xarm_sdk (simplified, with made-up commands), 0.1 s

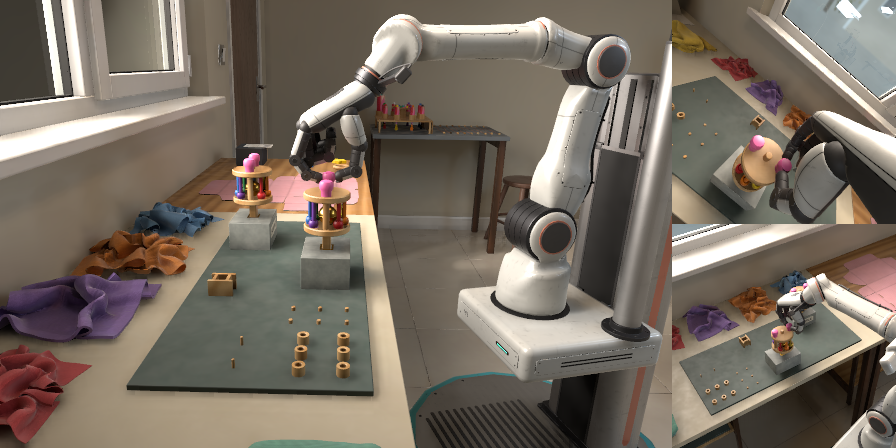R 532 -8 188, -1 1 -100, 99 -14 -1, 8, tips 24 44 154, 26 85 157, 9 61 94, -14 58 84, -30 58 76. Base. Camera 745 937 410, -23 -93 -30, -97 23 1
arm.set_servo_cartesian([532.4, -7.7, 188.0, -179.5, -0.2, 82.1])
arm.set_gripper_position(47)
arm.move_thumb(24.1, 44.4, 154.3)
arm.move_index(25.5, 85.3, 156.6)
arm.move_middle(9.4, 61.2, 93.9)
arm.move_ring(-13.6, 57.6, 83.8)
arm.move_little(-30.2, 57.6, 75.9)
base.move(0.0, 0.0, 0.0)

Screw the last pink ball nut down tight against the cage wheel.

arm.set_servo_cartesian([531.5, -7.6, 188.1, -179.7, 0.4, 67.0])
arm.set_gripper_position(0)
arm.move_thumb(25.1, 48.9, 152.8)
arm.move_index(26.2, 80.7, 154.9)
arm.move_middle(9.4, 61.5, 91.3)
arm.move_ring(-14.1, 58.3, 81.1)
arm.move_little(-30.0, 58.1, 74.1)
base.move(-0.1, 0.0, 0.0)
